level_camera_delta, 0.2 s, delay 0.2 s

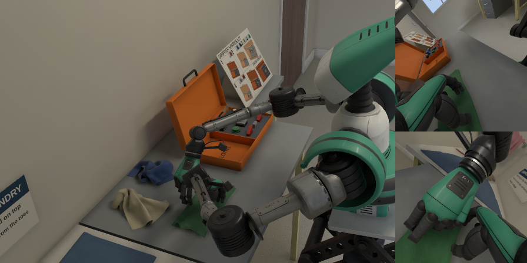R -81 994 1228, 0 100 -1, -42 -1 -91, 51, tips 15 14 124, 23 80 125, 6 81 125, -10 40 66, -22 39 59. L 0 1009 1189, 1 100 0, -43 1 -90, 52, tips 15 -13 124, 24 -80 125, 7 -80 125, -10 -40 66, -21 -39 60. Base. Camera 1838, -3 51 86, 100 6 0

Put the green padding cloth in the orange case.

R501506500500500500499t500500500i500500500r500500500l500500500 L499503500500500500501t500500500i500500500m500500500r500500500l500500500 B500500500
